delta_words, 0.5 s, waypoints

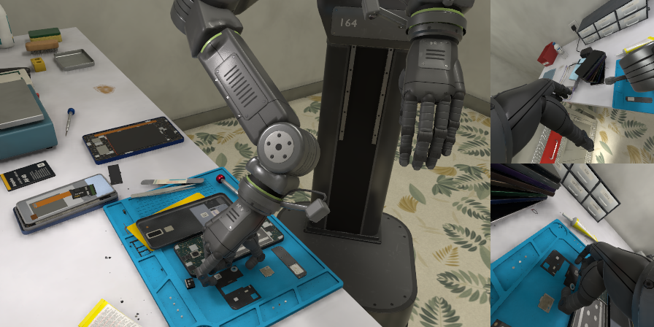R -17 495 456, -1 100 0, -85 0 -52, 31, tips 13 9 91, 13 69 92, 6 36 63, -8 34 56, -18 32 50. L 200 281 486, 0 100 0, 23 0 97, 81, tips 13 10 103, 18 -89 104, 3 -90 105, -11 -90 102, -24 -88 86. Camera 502, 0 55 83, 100 0 0

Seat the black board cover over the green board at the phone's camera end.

R down 3 close 1t500500500i500500500m500500500r500499500l500500500 L right 0
